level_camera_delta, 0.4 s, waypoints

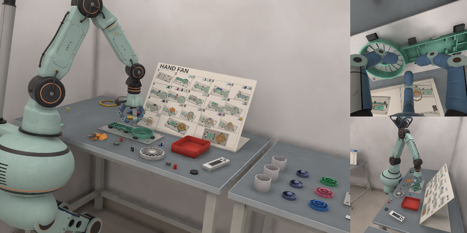R -145 596 1697, 0 100 0, -25 0 97, 33, tips 0 -29 133, 19 11 132, -19 11 132. Base. Camera 646, 3 30 95, 100 -9 0

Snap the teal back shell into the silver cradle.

R488512508500523500499t500505499i501500501m498501500 B500500500
